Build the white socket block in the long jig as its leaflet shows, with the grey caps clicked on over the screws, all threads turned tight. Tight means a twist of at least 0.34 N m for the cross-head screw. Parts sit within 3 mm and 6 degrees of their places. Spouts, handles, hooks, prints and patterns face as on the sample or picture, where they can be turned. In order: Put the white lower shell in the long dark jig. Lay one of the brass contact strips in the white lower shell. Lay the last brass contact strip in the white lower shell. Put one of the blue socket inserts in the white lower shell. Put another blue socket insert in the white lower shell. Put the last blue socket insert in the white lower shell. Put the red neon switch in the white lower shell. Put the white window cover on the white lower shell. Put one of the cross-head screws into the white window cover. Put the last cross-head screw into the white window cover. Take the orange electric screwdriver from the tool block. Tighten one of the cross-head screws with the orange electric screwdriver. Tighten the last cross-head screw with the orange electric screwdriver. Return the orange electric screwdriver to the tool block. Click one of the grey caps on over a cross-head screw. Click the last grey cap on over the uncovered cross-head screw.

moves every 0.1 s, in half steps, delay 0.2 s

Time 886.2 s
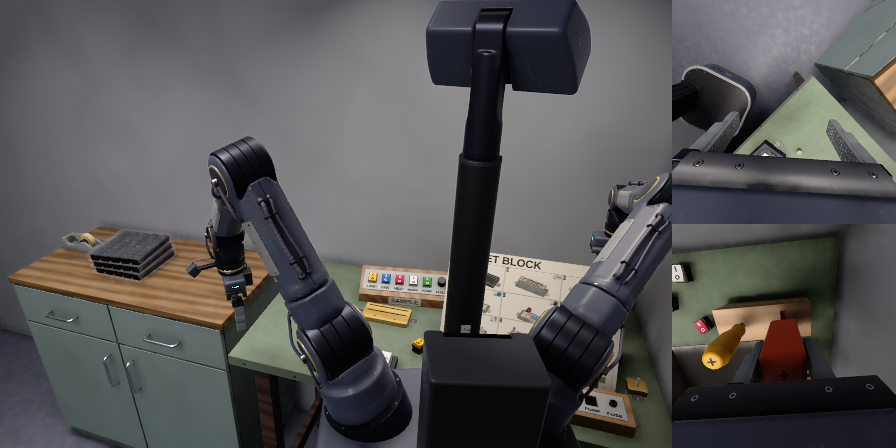C525 R681678523500600499594500465056e654592455 L437679497500600500469500595110e460566445

hold
R498490499
R498478499
R501458498
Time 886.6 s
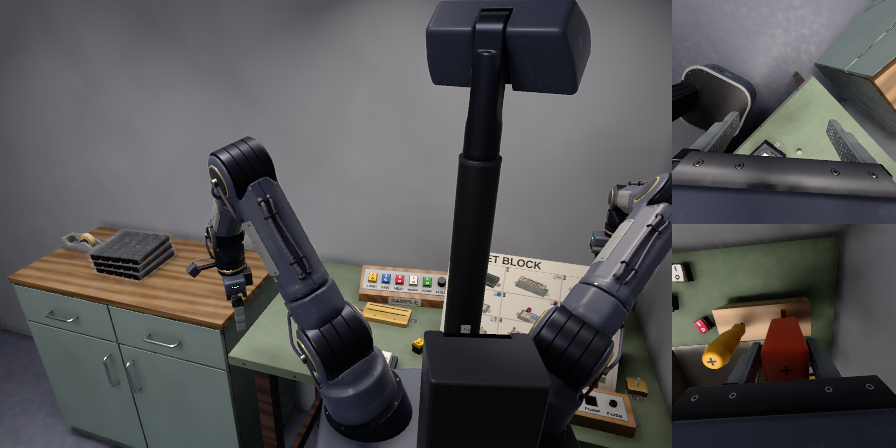C525 R680677523499600499594500465056e654592455 L437679497500600500469500595110e460566445

R501442498
R499434497
R499434497
R499450497
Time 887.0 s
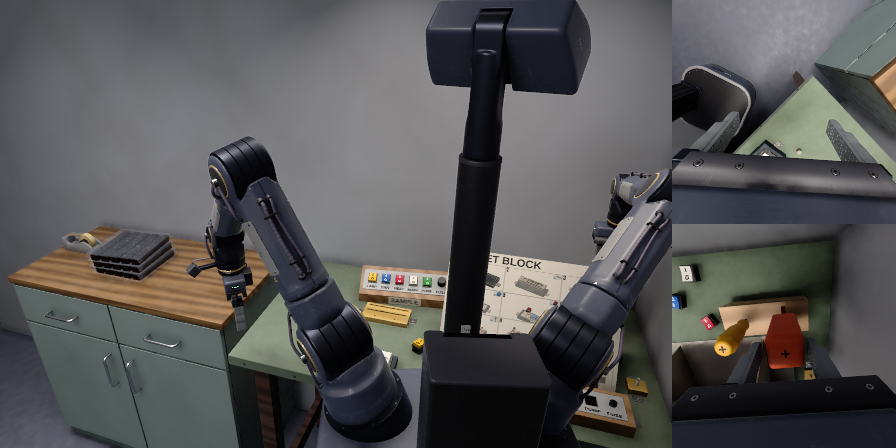C525 R681667524500600499594500465056e653589453 L437679497500600500469500595110e460566445

R501466498
R499484497
hold
hold
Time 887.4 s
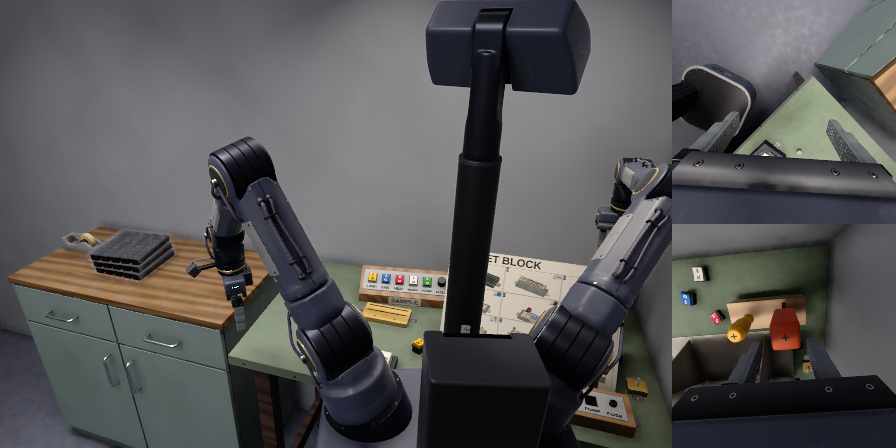C525 R681660523500600499594500465056e651587452 L437679497500600500469500595110e460566445

hold
hold
hold
R501500498
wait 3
L507504503500504500460
L517512511500508500460
L534524522500516500460
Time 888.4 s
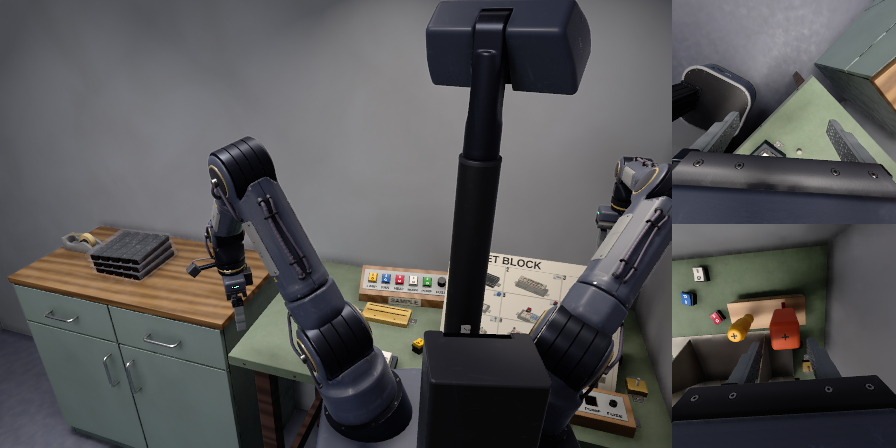C525 R681660523500600499594500465056e651587453 L437679497500600500469500595110e460566445

L547534534500524500500
L561544546500532500500
L570548552502536501460
L575552554502538501460
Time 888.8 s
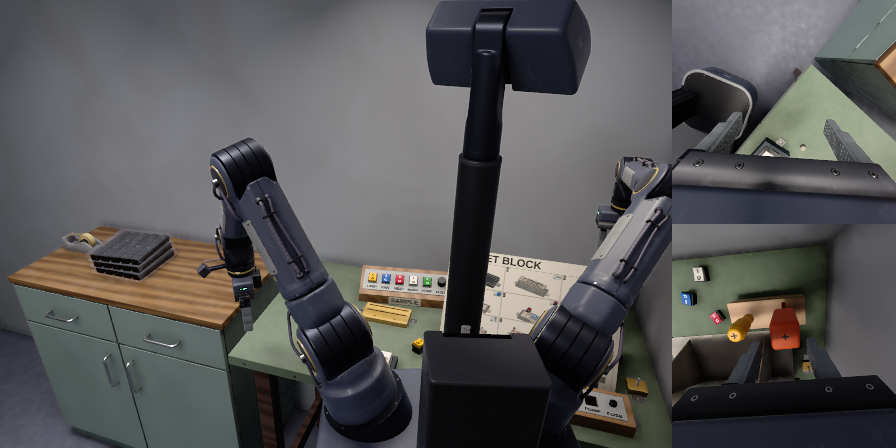C525 R681660523500600499594500465056e651587453 L444684503500600499482501598088e459569453

L579554555503540499463
L575554554501538498500
L574552553500538500500
L567546548502534501500
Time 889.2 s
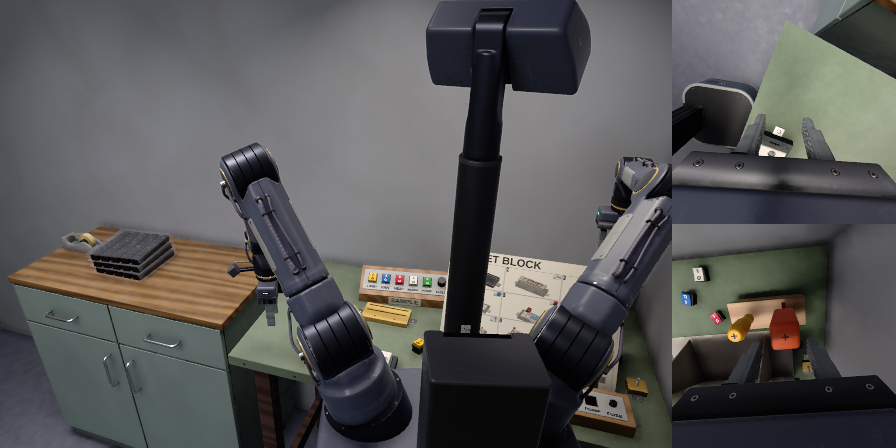C525 R681660523500600499594500465056e651587453 L459695514500600500509500600031e461576467

L558540543502530501500
L540528529501520498500
L525518519501514498500
L510506506
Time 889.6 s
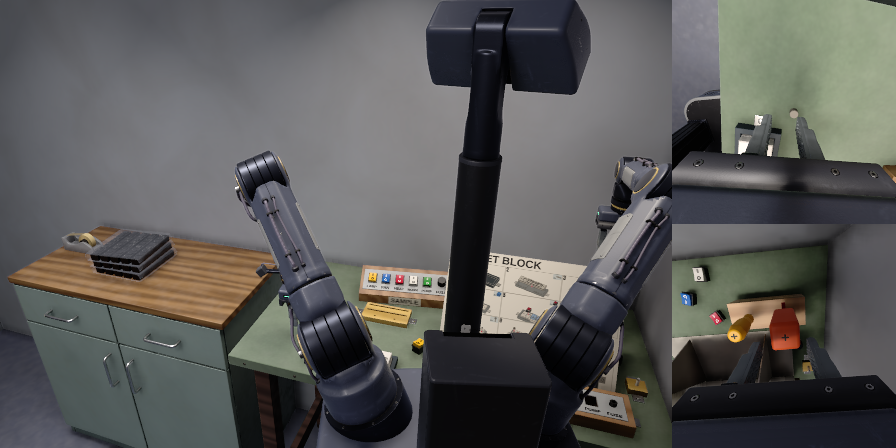C525 R681660523500600499594500465056e651587452 L472705524500600500532500595030e465584478

hold
hold
hold
hold
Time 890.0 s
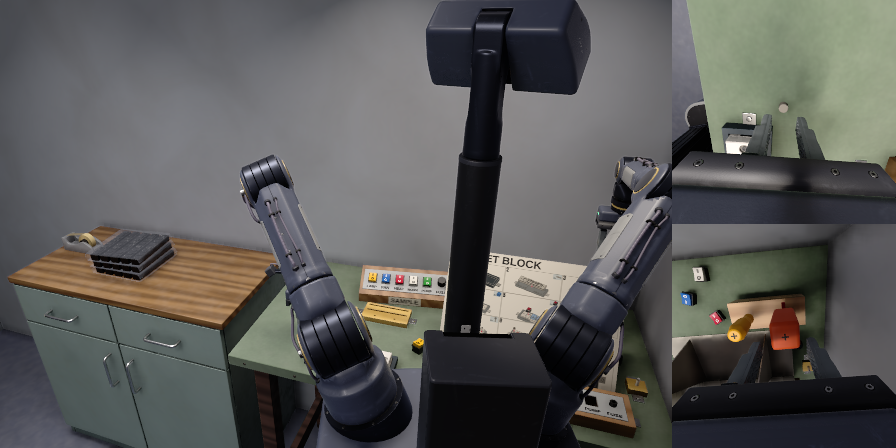C525 R681660523500600499594500465056e651587452 L475706525501600500535500594030e465585479

L499500497
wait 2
L499510497
L499524497
L498544499499500502500
L498556499
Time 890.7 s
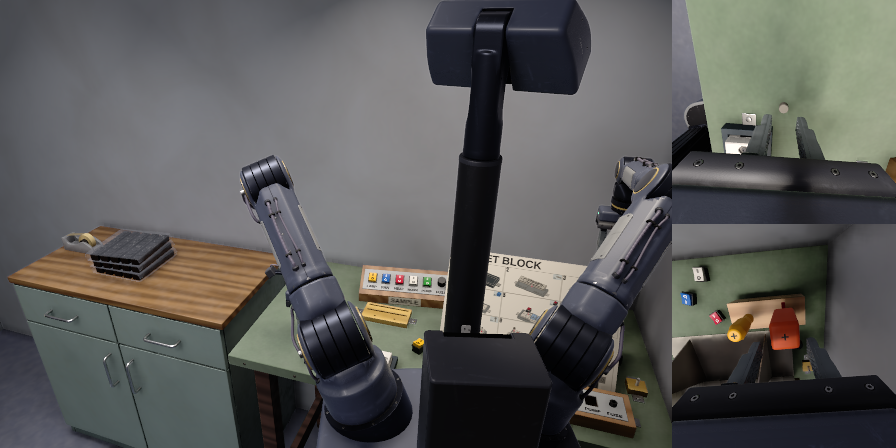C525 R681660523499600499594500465056e651587452 L475709525501600500535500594030e465586481

L499550497
L499534497
R499498497 L499514497
hold
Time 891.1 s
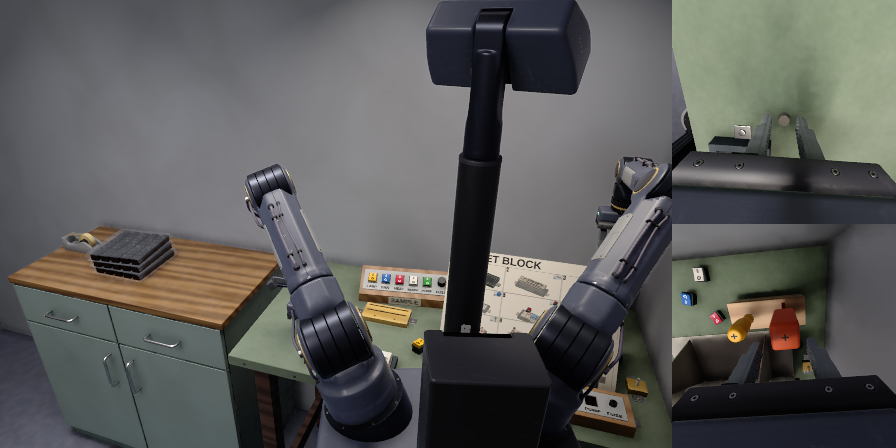C525 R681660524499600499594500465056e651587452 L475718525500600499535501594030e466592486

hold
hold
L498500499502500501477
hold
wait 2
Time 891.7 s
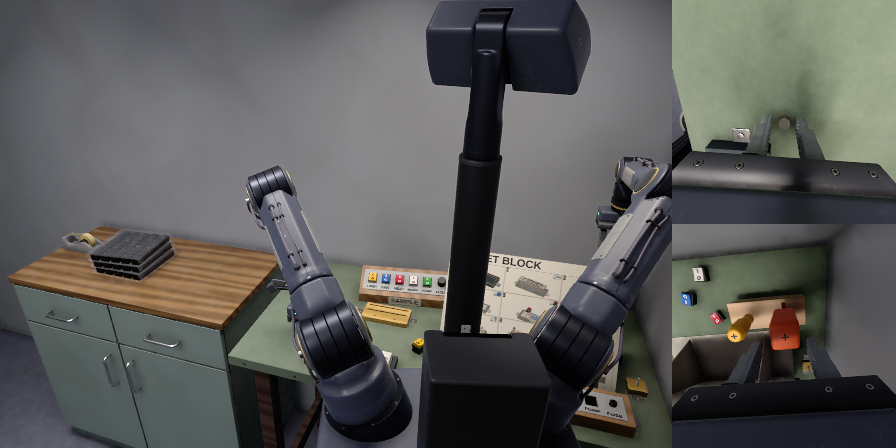C525 R681660523500600499594500465056e651587452 L475719525499600500535500594030e466593486

hold
hold
L501492498
L501482498
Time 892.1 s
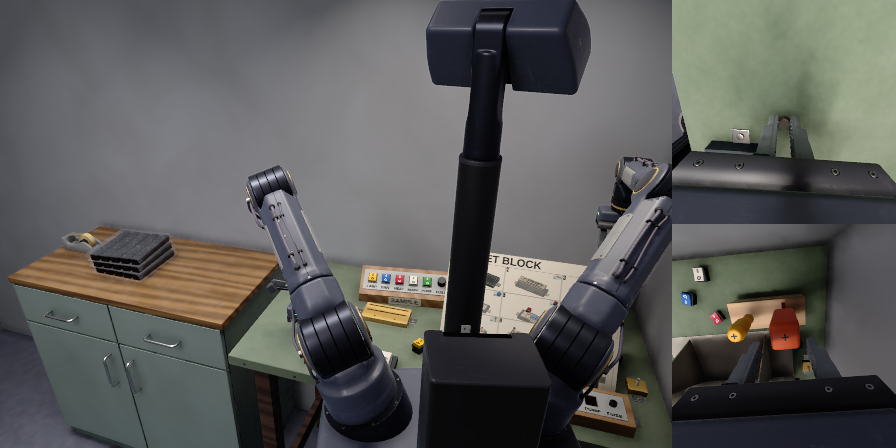C525 R681660523499600499594500465056e651587452 L475719525499600500535500594014e466593486

L501462498
L500438496
L509428478
L525438448
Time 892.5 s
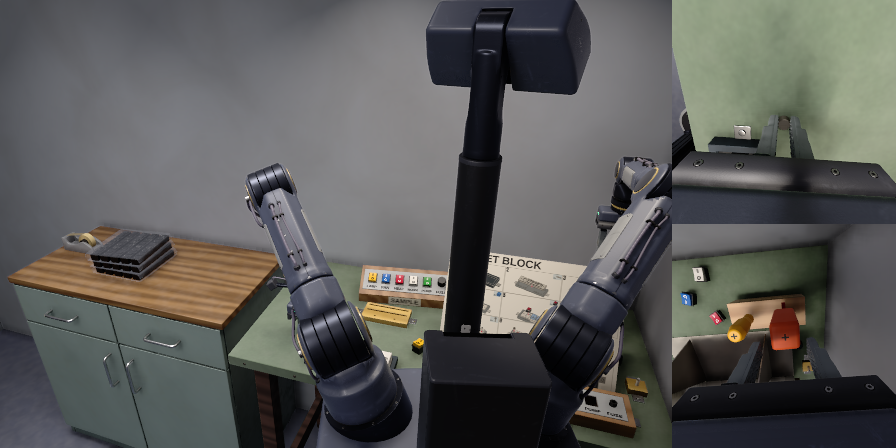C525 R681660524500600499594500465056e651587452 L475714525499600501535500594014e466588482

L538458427
L541476419
L533492433
L523498453
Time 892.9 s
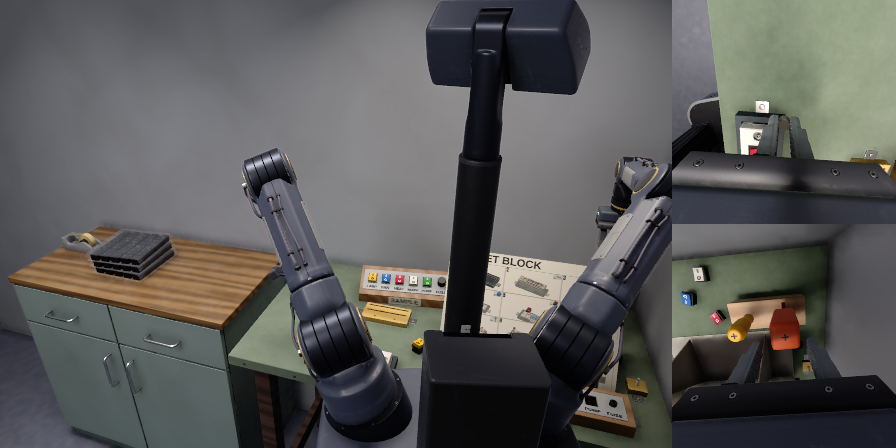C525 R681660523499600499594500465056e651587452 L480703515499600501535499594014e469577473

L510498474
hold
hold
hold
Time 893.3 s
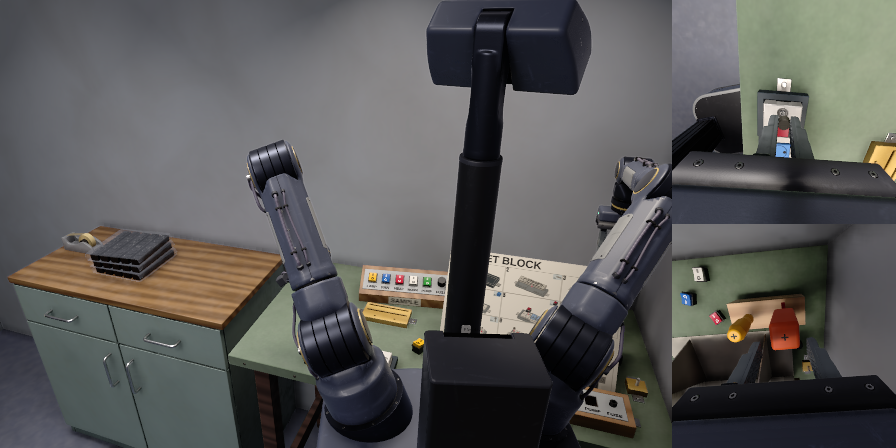C525 R681660524499600499594500465056e651587453 L485702506499600500535500594014e471575471

hold
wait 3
L501512498
L501524498
L500532500
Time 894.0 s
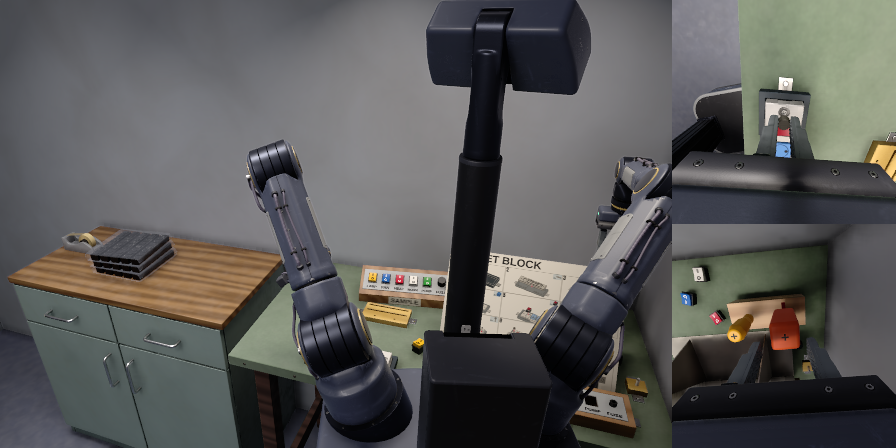C525 R681660523499600499594500465056e651587453 L485703506499600500535500594014e471575472

L498534499
L499532497
L499526497
L499522497
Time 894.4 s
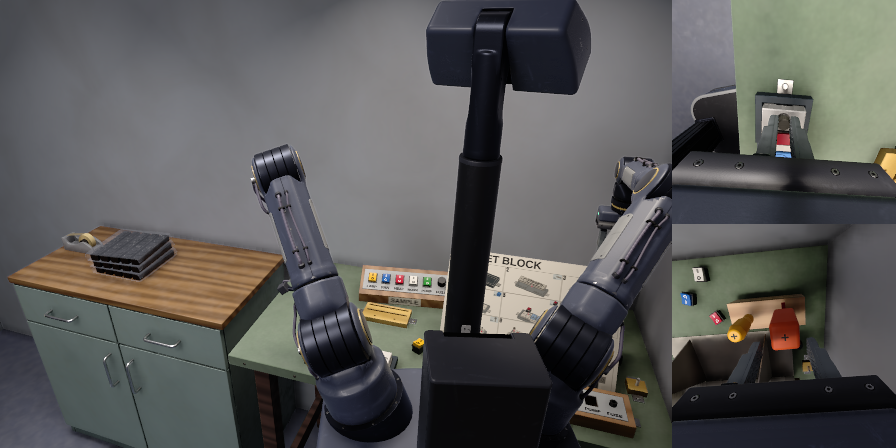C525 R681660524499600499594500465056e651587453 L485710506499600500535500594014e472579478

L498524499
L498526499
hold
hold
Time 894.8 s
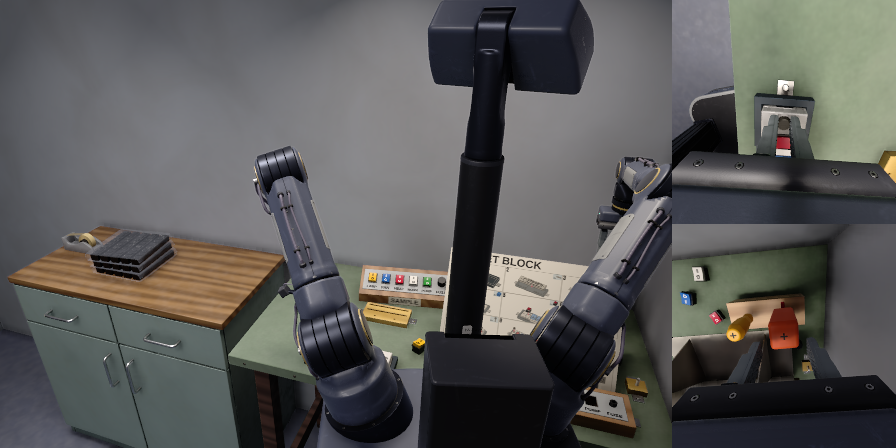C525 R681660523499600499594500465056e651587453 L485711506499600500535500594014e472580479

hold
L498514499
L498504499
L498502499
L499502497
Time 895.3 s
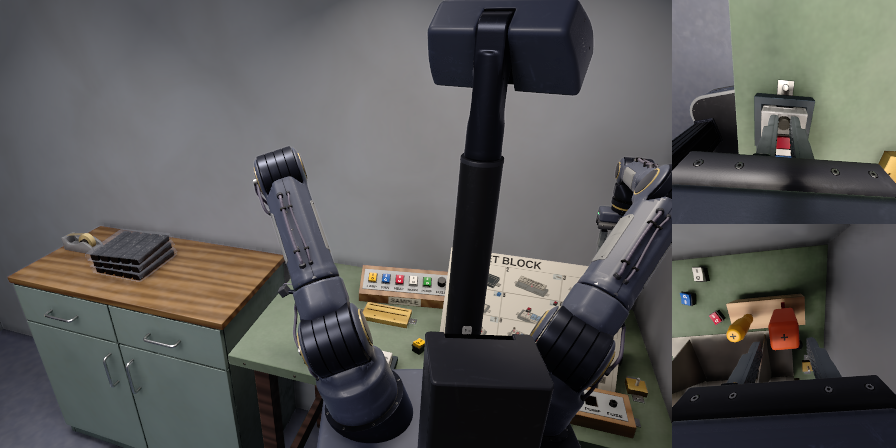C525 R681660524499600499594500465056e651587453 L485710507499600500535500594014e472580478

hold
hold
hold
L499502497499500497516
hold
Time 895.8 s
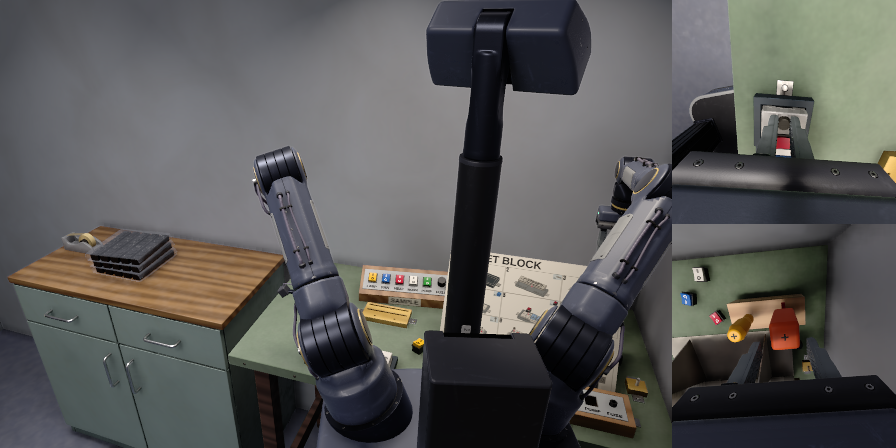C525 R681660523499600499594500465056e651587453 L485710507499600501535500594014e472580478

L499502497500500500500
hold
hold
hold
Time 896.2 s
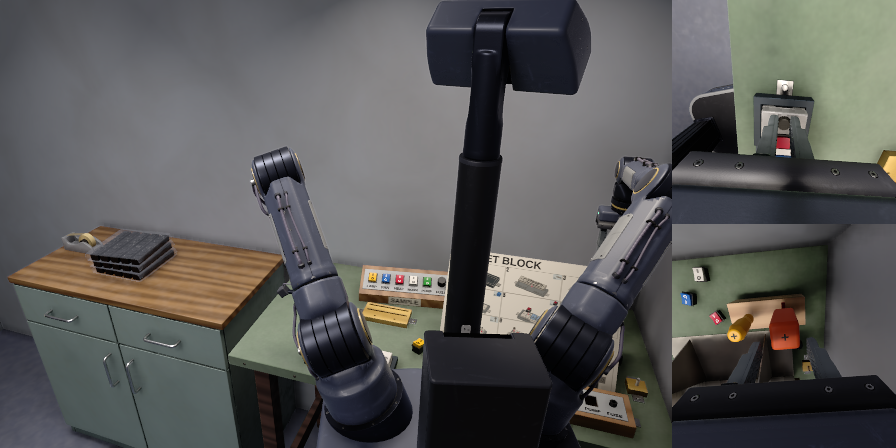C525 R681660523499600499594500465056e651587453 L485711507500600500535500594022e472580478

L501492496
L504482495500502500500
L518474488500508500500
L539474477500516500500
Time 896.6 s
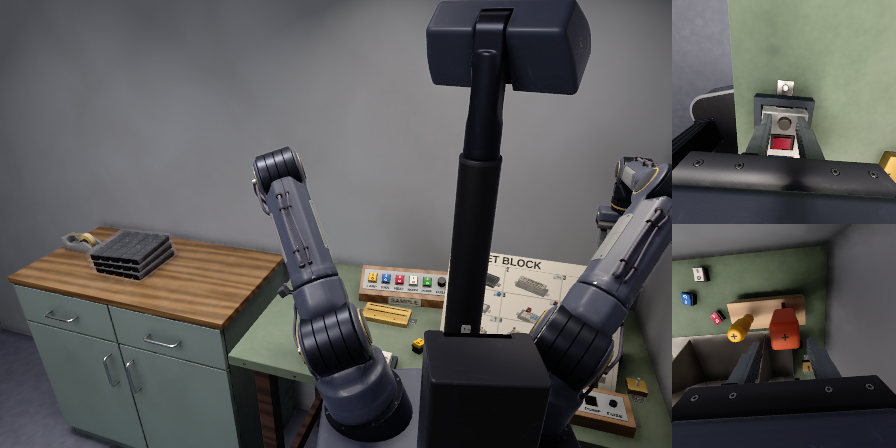C525 R681660524499600499594500465056e651587453 L485710506500600500535500594030e472579477

L565480466500526500500
L584490456500534500500
L593498451500538500500
L599500447500538500500e579490508
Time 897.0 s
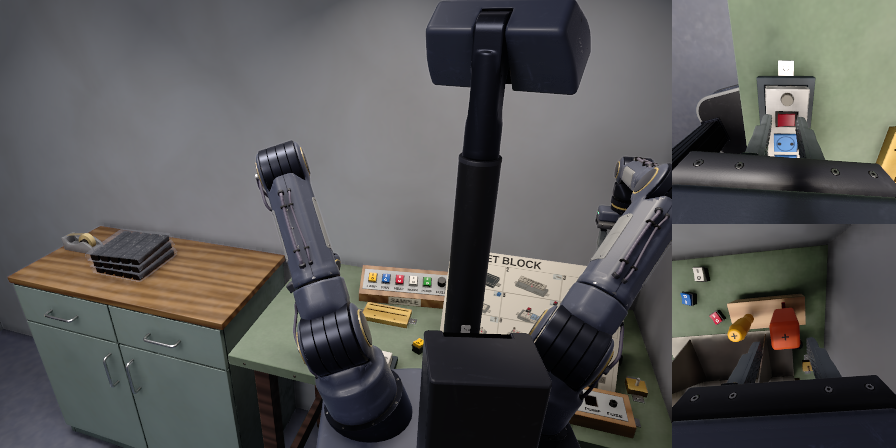C525 R681660523500600499594500465056e651587452 L495705502499600500548500588030e478575475

L596500448500538500500e584492506
L594502447500538500500e580496504
L596502448499538497500e579500501
L595502450499538497500e579502497
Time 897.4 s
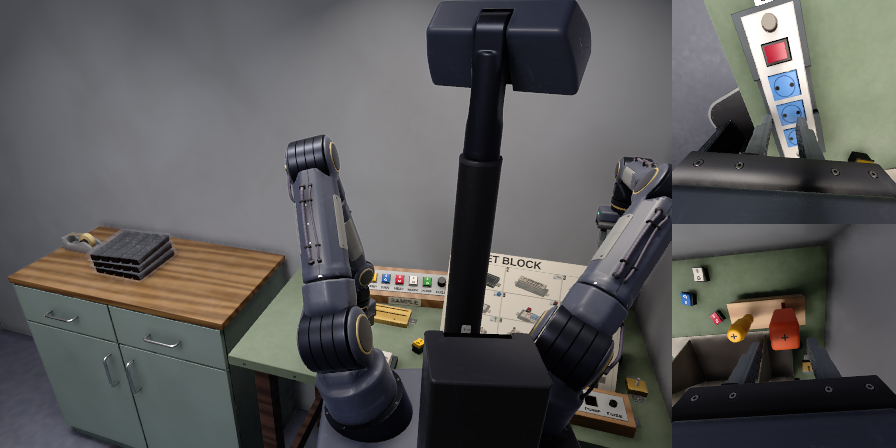C525 R681660523499600499594500465056e651587453 L515706492499600501570500572030e495573476

L595500450500538500500e578504494
L596500448500538500500e575506491
L594500449500536500500
L594502449499536497500
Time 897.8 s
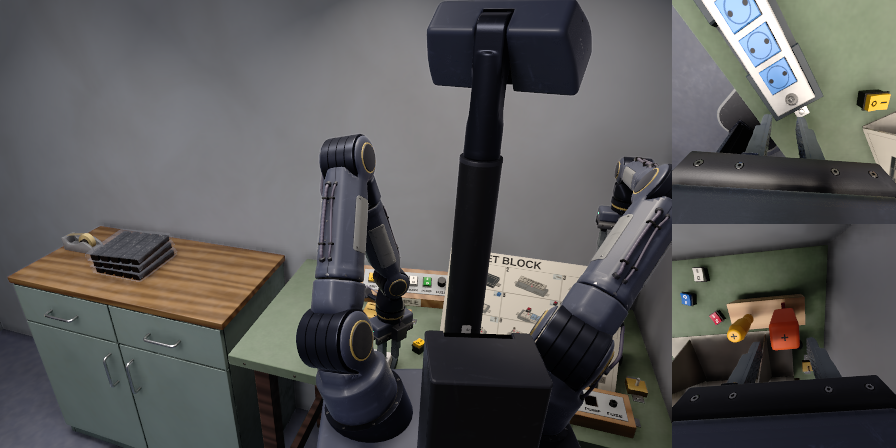C525 R681660523499600499594500465056e651587453 L535706481499600501587500550030e512574474

L590502452499536497500
L580502456500532500500
L561500466500526500500
L542500476501518498500
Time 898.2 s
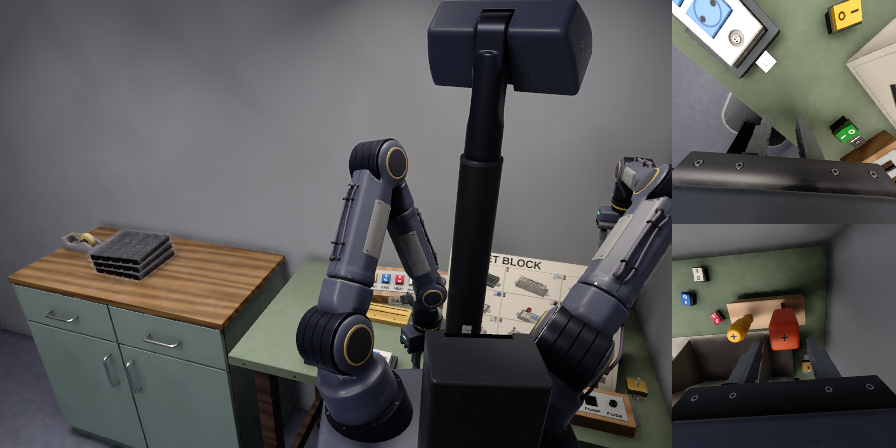C525 R681660523499600499594500465056e651587453 L554706472500600500596500527030e525576472

L520498487499508497500
hold
L501500498500500500500
L498500499
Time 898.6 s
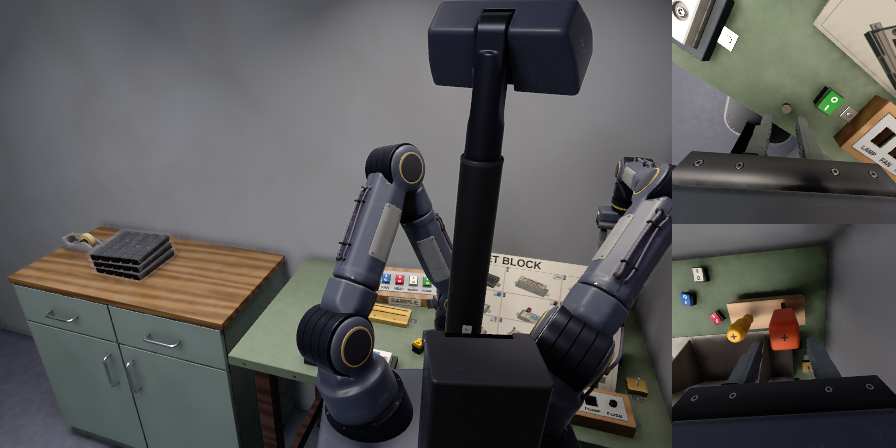C525 R681660523499600499594500465056e651587453 L562706467500600500599500516030e528577472

hold
hold
hold
hold
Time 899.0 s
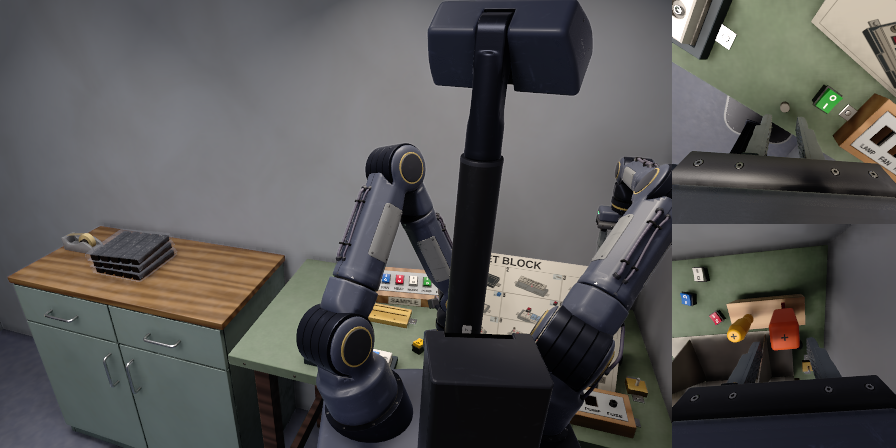C525 R681660523499600499594500465056e651587453 L562706468500600500599500516030e528577471

hold
hold
L497500501
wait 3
L499510497
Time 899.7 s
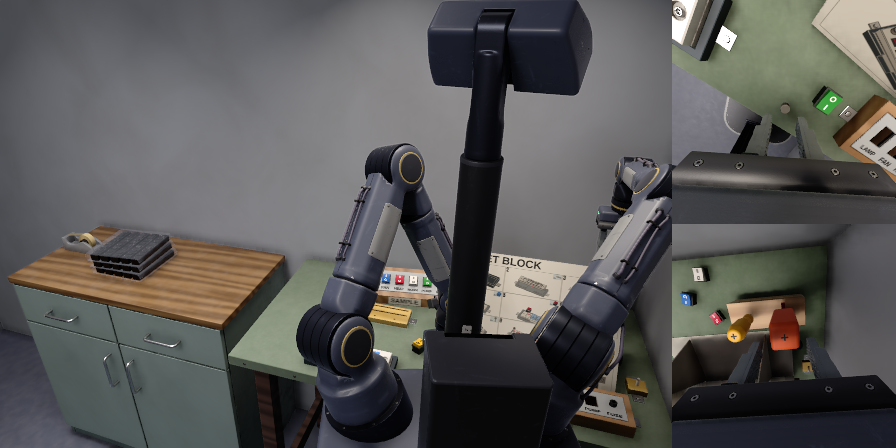C525 R681660523499600499594500465056e651587453 L562707468500600500599500516030e528577472

L498524499
L498544499
L500554500
L500550500
L498532499
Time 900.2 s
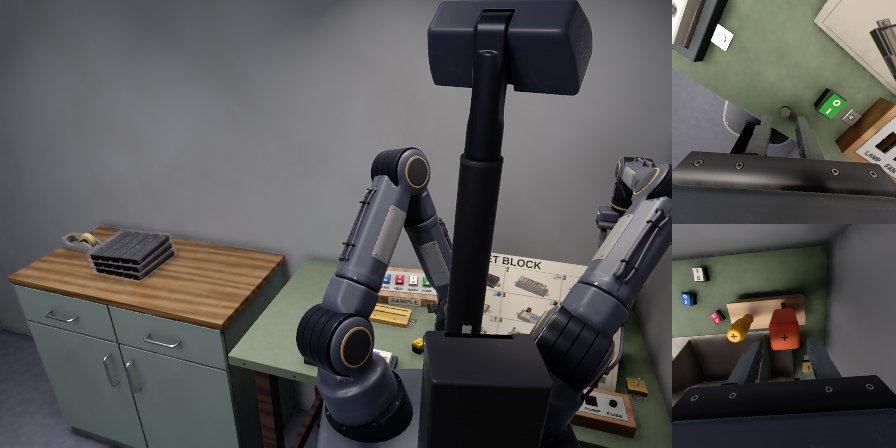C525 R681660523499600499594500465056e651587453 L562713468500600500599500516030e535582473

L499514497
L499504497
hold
hold
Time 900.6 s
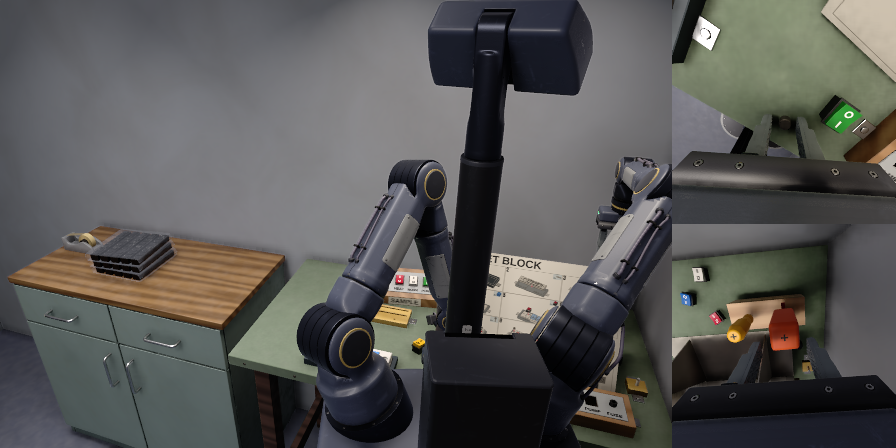C525 R681660523499600499594500465056e651587453 L562719468500600500599500516030e540585472

hold
L498498499500500500478
hold
hold
hold
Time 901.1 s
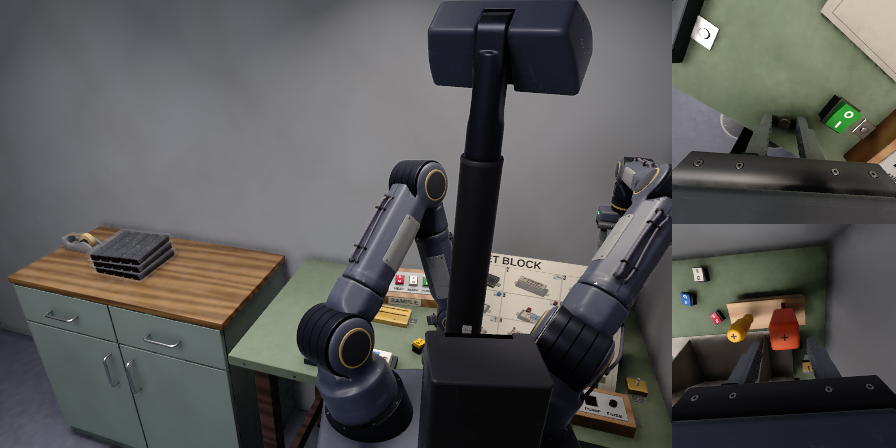C525 R681660523499600499594500465056e651587453 L562719468500600500599500516030e540585472

hold
hold
hold
hold
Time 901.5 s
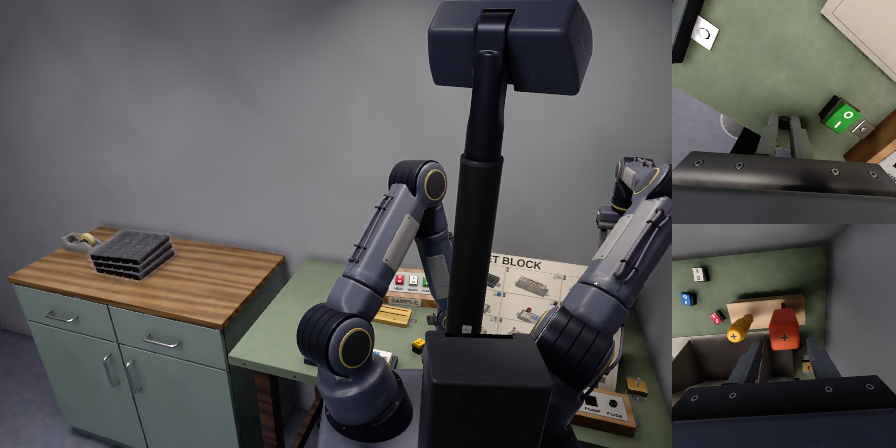C525 R681660523499600499594500465056e651587453 L562719468500600500599500516014e540585472

L498494499
L498484499
L496466499
L496442499
L482432508500498500500
L455438525500494500500
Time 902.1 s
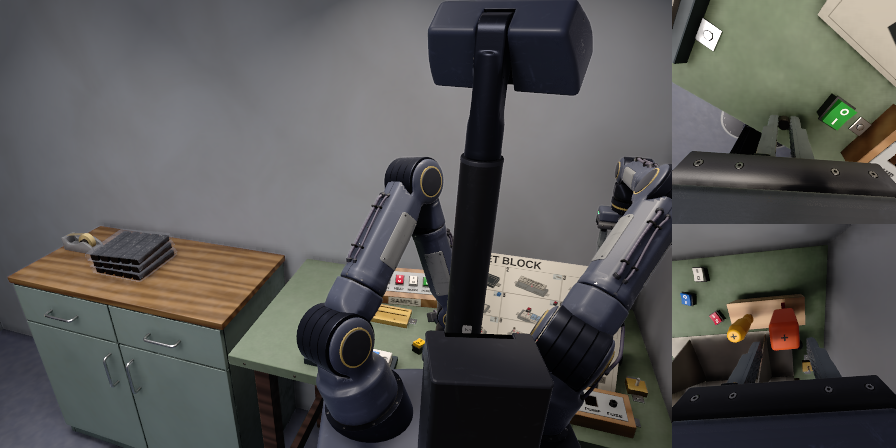C525 R681660524499600499594500465056e651587453 L562714468500600500599500516014e533581473

L430458541500490500500
L415478550500488500500
L411492555500488500500
L411496557500488500500
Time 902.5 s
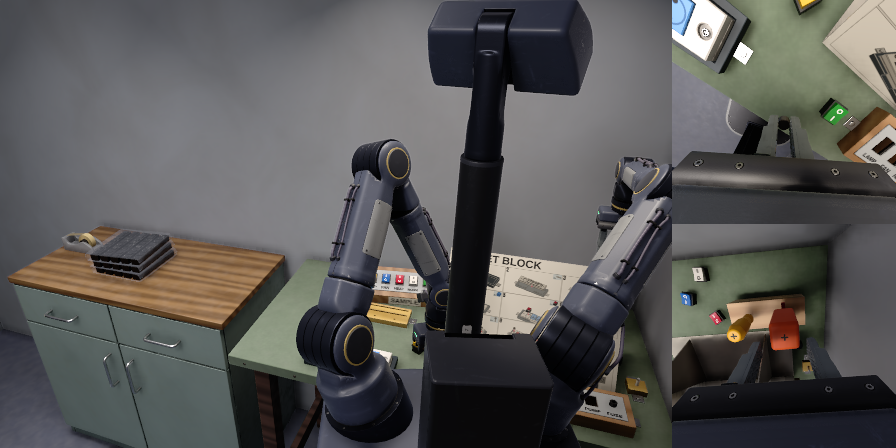C525 R681660523499600499594500465056e651587453 L552703474500600500598500521014e515574474

L416496553500488500500
L423496547500488500500
L440498536500492500500
L458498524502494501500
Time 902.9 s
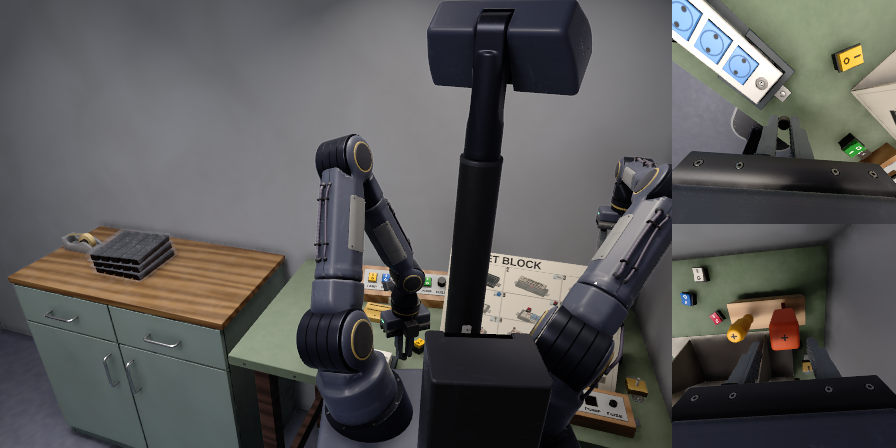C525 R681660524499600499594500465056e651587453 L535702485500600500596500529014e498574477

L478498513
hold
L496500499
hold
